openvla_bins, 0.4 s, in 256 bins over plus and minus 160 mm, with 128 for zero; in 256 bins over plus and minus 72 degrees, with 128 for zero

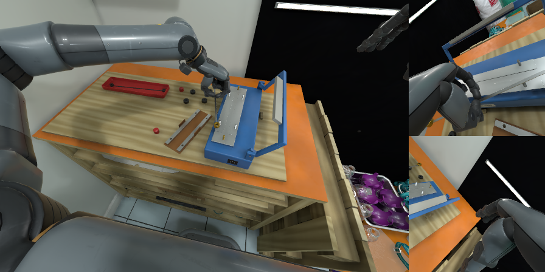R 389 -166 328, 0 61 80, -7 -79 60, 96, tips 17 -13 122, 29 106 123, 6 107 125, -18 107 121. L 40 -140 548, 0 61 80, -98 15 -11, 0, tips 17 -37 108, 24 -52 109, 6 -45 63, -14 -43 56. Base. Camera 482, 0 -60 -80

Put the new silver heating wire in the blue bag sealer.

128 128 128 128 128 128 255 128 128 128 128 128 128 128 128 128 128 128 128 174 148 132 128 144 149 1 128 128 128 128 128 128 128 128 128 128 128 128 128 128 128
